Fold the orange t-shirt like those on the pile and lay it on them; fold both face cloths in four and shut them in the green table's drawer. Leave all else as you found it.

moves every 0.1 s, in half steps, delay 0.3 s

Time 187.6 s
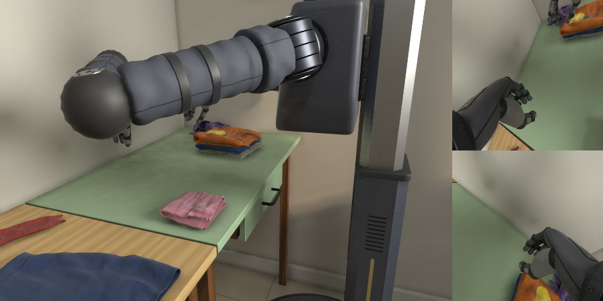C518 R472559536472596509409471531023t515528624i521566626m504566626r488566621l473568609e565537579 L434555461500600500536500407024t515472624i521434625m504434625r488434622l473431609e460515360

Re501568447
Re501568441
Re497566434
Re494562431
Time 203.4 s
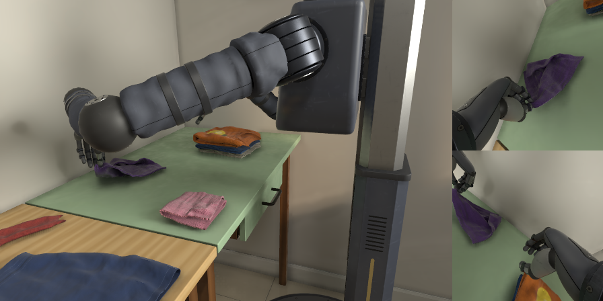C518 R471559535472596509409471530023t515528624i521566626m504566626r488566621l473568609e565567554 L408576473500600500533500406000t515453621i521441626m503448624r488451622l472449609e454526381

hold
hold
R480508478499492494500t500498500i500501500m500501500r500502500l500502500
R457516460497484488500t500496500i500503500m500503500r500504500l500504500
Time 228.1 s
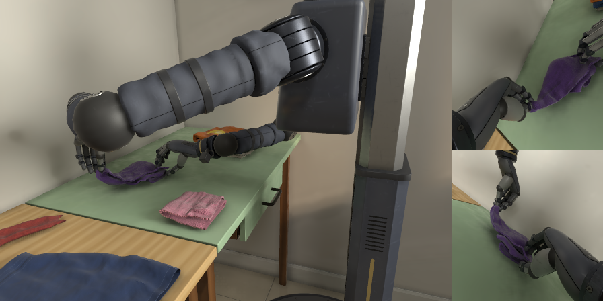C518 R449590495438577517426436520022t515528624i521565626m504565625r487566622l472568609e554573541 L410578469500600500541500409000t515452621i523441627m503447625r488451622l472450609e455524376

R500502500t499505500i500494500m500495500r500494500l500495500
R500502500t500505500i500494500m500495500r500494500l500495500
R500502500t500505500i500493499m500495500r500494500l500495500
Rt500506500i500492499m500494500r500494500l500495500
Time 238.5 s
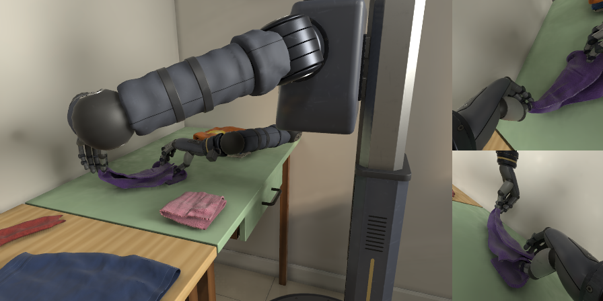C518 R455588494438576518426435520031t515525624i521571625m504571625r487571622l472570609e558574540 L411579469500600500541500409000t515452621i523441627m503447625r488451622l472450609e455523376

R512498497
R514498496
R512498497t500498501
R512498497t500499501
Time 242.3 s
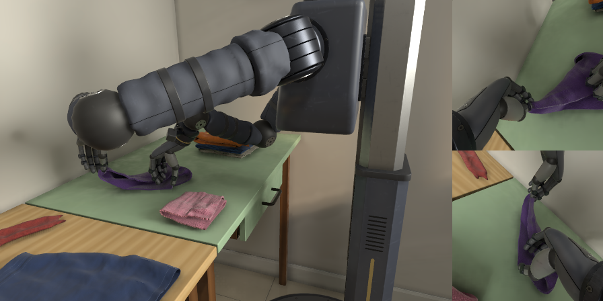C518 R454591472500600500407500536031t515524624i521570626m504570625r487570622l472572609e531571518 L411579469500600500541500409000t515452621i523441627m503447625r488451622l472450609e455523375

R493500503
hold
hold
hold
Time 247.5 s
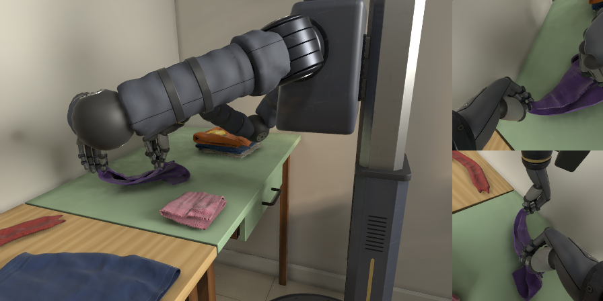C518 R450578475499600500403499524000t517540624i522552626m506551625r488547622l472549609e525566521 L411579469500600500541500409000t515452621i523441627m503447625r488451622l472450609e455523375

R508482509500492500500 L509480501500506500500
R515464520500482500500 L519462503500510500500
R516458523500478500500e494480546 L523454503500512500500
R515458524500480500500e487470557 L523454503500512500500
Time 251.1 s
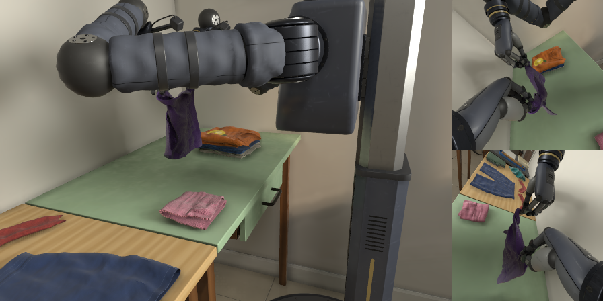C518 R472527517500600499425499434000t518541624i523552626m508552625r488547622l472549609e534533570 L457527481500600500485500401000t515452621i523441626m503447625r488451622l472450609e450503382

hold
hold
R500498500
hold
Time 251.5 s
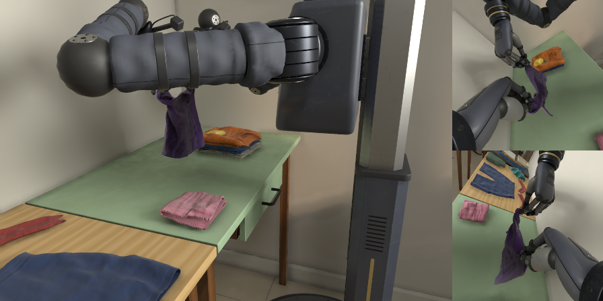C518 R473527517500600499425499434000t518541624i523552626m508552626r488547622l472549609e534533570 L457527481500600500485500401000t515452621i523441626m503447625r488451622l472450609e450503382

hold
hold
hold
hold
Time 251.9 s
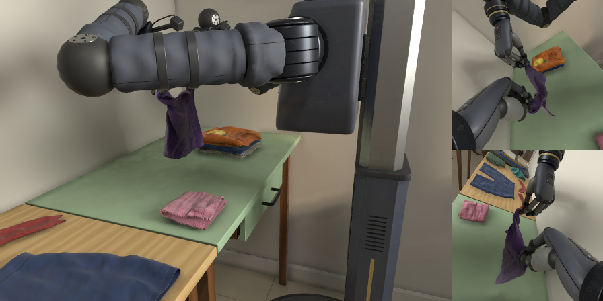C518 R473526517500600499425499434000t518541624i523552626m508552626r488547622l472549609e534533570 L457527481500600500485500401000t515452621i523441626m503447625r488451622l472450609e450503382

hold
hold
hold
hold
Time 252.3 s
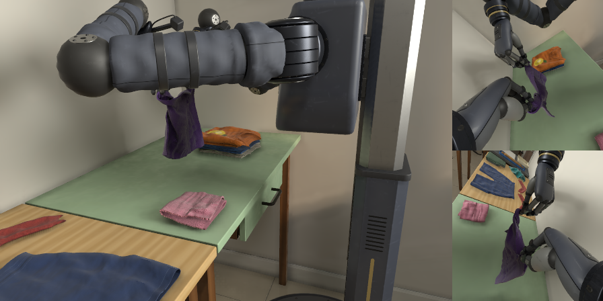C518 R472526517500600499425499434000t518541624i523552626m508552626r488547622l472549609e534533570 L457527481500600500485500401000t515452621i523441626m503447625r488451622l472450609e450503382

hold
hold
hold
hold
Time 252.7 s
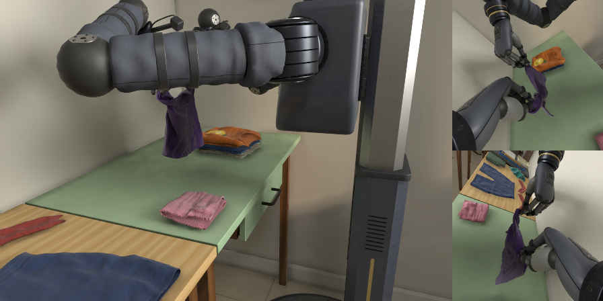C518 R472526517500600499425499434000t518541624i523552626m508552626r488547622l472549609e534533570 L457527481500600500485500401000t515452621i523441626m503447625r488451622l472450609e450503382

hold
hold
hold
hold
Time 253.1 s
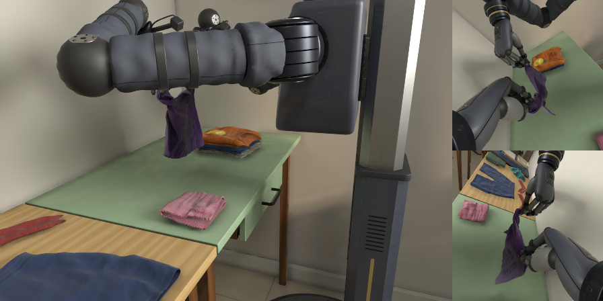C518 R472526517500600499425499434000t518541624i523552626m508552626r488547622l472549609e534533570 L457527481500600500485500401000t515452621i523441626m503447625r488451622l472450609e450503382

hold
hold
hold
hold
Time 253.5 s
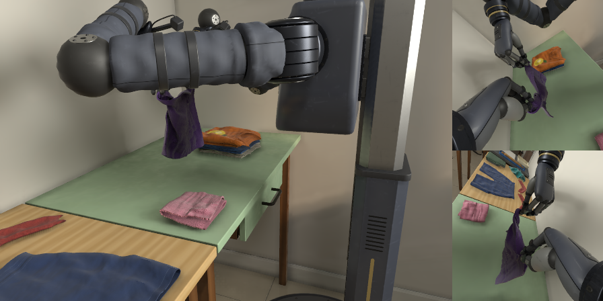C518 R472526517500600499425499434000t518541624i523552626m508552626r488547622l472549609e534533570 L457527481500600500485500401000t515452621i523441626m503447625r488451622l472450609e450503382

hold
hold
hold
hold
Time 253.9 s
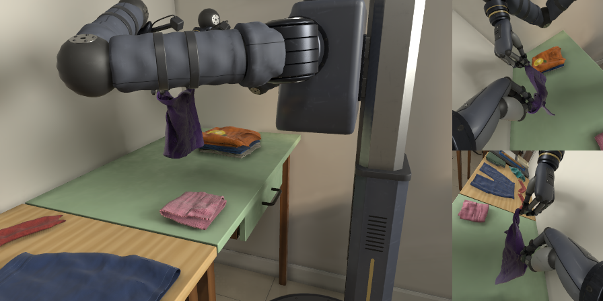C518 R472526517500600499425499434000t518541624i523552626m508552626r488547622l472549609e534533570 L457527481500600500485500401000t515452621i523441626m503447625r488451622l472450609e450503382

hold
hold
hold
hold
hold
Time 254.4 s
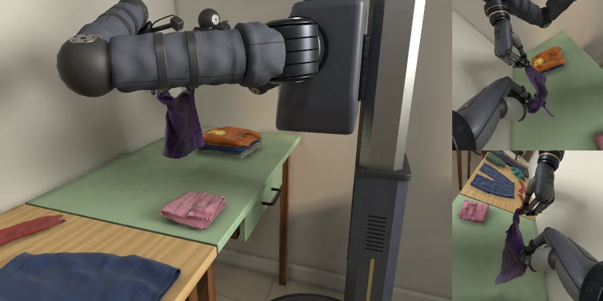C518 R472526517500600499425499434000t518541624i523552626m508552626r488547622l472549609e534533570 L457527481500600500485500401000t515452621i523441626m503447625r488451622l472450609e450503382

L500500500500488500500
L500500500500478500500
L501500497500474500500
L501498497500472500500
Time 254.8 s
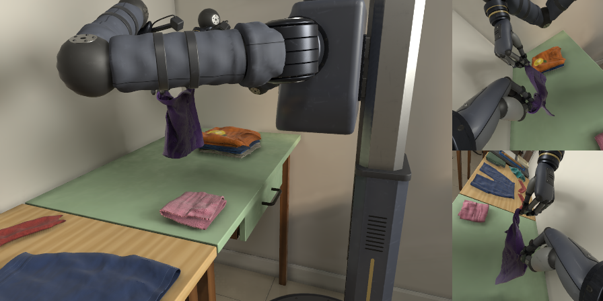C518 R472527517500600499425499434000t518541624i523552626m508552626r488547622l472549609e534533570 L457527481500600500486500401000t515452621i523441626m503447625r488451622l472450609e450503382

R501500502 L499498498501472502500
L499500498501474502500
L499500498500474500500
L499500498500472500500
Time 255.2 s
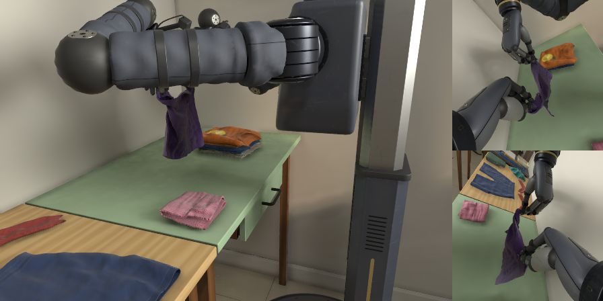C518 R472526517500600499425499434000t518541624i523552626m508552626r488547622l472549609e534533570 L457526481500600500506500400000t515451621i523441626m503447625r488451622l472450609e450502381

L500500500500472500500
L500498500500474500500e500482504
L499500498498474501500
R503500501 L499500498498474501500
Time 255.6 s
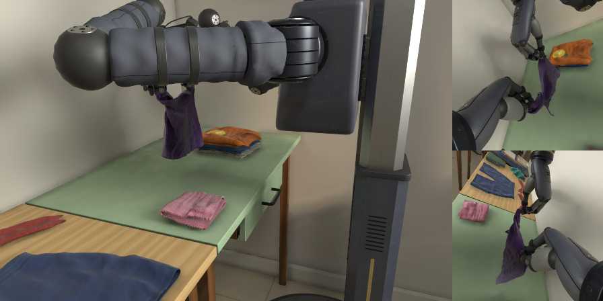C518 R473527517500600499425499434000t518541624i523552626m508552626r488547622l472549609e534533570 L457527480500600501527500404000t515451621i523441626m503447625r488451622l472450609e450500380

L500500500500474500500
L499500498500472500500
L501500497500472500500
L502498499500474500500r500501500
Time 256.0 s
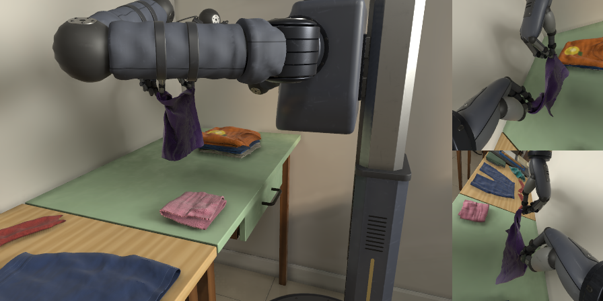C518 R473527517500600499425499434000t518541624i523552626m508552626r488547622l472549609e534533570 L456527480500600500545500411000t515451621i523441626m503447625r488451622l472450609e450497381

L500498500500474500500
L499500498498472501500
L499500498498472501500
R501500502 L499500498500474500500
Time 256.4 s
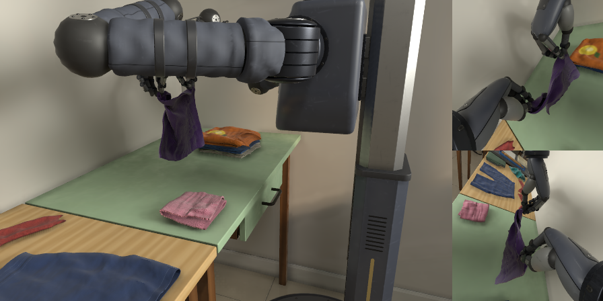C518 R473527517500600499425499434000t518541624i523552626m508552626r488547622l472549609e534533570 L457526480500600500563500422000t515451621i523441626m503447625r488451622l472450609e449496384

L499500498500474500500
L500500500501472502500
L500498500500472500500
L502500499498474501500
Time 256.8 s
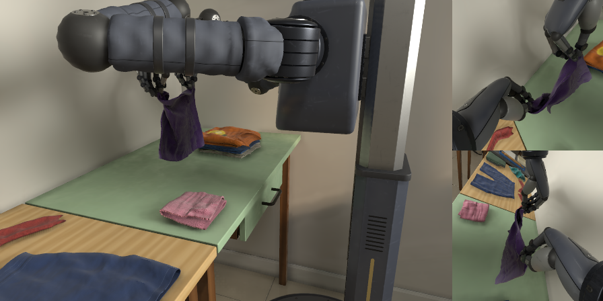C518 R473527517500600499425499434000t518541624i523552626m508552626r488547622l472549609e534533570 L456527479500600500578500437000t515451621i523441626m503447625r488452622l472450609e449494388

L499500498498474501500e499486524
L499500498500472500500
L499498498500472500500e502474519
L502500499500474500500e504460516
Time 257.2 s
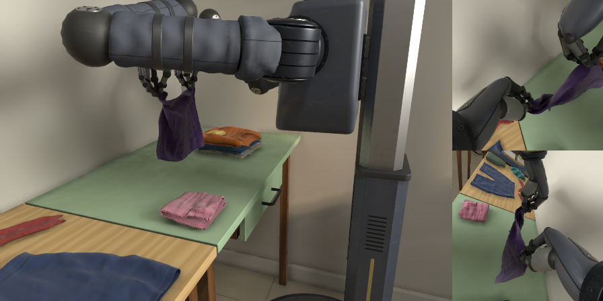C518 R473527517500600499425499434000t518541624i523552626m508552626r488547622l472549609e534533570 L456527479500600500589500454000t515451621i523441626m503447625r488452622l472450609e448492393

R501500502 L502500499500474500500e507456517
L499498498500474500500e508462518
L499498498500472500500e509462520
L499500498500474500500e510462519
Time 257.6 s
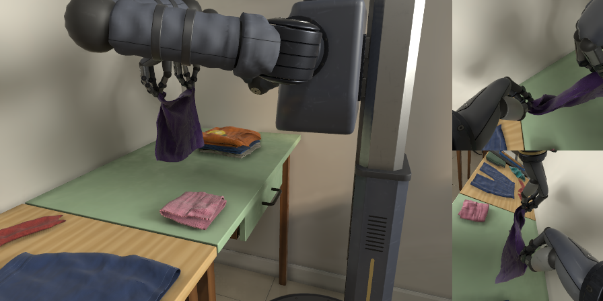C518 R473527517500600499425499434000t518541624i523552626m508552626r488547622l472549609e534533570 L456527479500600500596500474000t515450621i523441626m503447625r488452622l472450609e449486397

L500500500498484501500
hold
hold
hold
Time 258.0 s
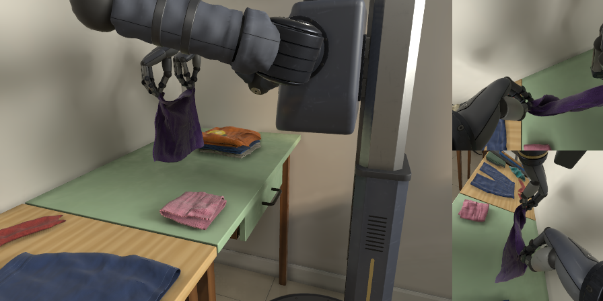C518 R473527518500600499425499434000t518541624i523552626m508552626r488547622l472549609e534533570 L456527479500600500600500493000t515450621i523441626m503447625r488452622l472450609e451478401

hold
hold
hold
hold
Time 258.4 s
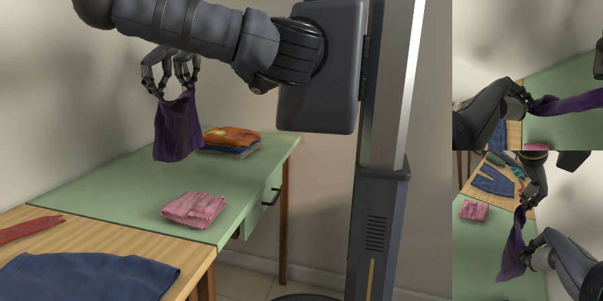C518 R473527518500600499425499434000t518541624i523552626m508552626r488547622l472549609e534533570 L456527479500600500600500494000t515450621i523441626m503447625r488452622l472450609e451477402

hold
hold
hold
R515500489 L514500487502490499500e508476499
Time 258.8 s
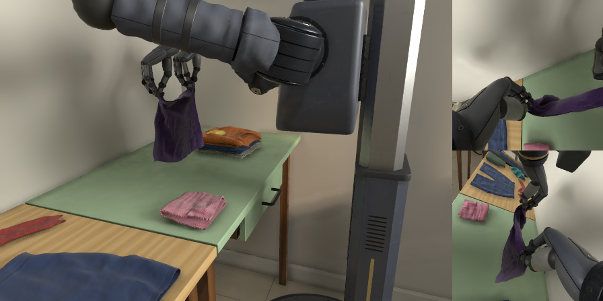C518 R473527518500600499425499434000t518541624i523552626m508552626r488547622l472549609e534533570 L456527479500600499600500493000t515450621i523441626m503447625r488452622l472450609e451477402

R529502481 L527502478502478499500e512460503
R536502476 L534500473500474500500e515458509
R536502476 L534500473498476501500e518458512
R534502477e511494511 L530502474498476501500e520456511
R534502477e516482517 L530504474500474500500e521456513
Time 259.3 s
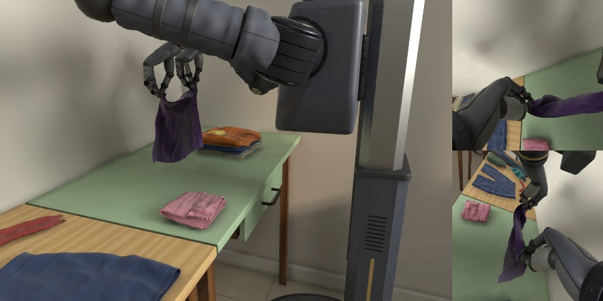C518 R476527516500600499425499434000t518541624i523552626m508552626r488547622l472549609e535534570 L459527476500600500600500501000t515450621i523441626m503447625r488452622l472450609e452473403

R534502477e513486514 L532502473500474500500e523456512
R532502478 L533502475500476500500e524458511
R527508482 L525506483499486498500e519470509
R519512490 L517512489e512480508
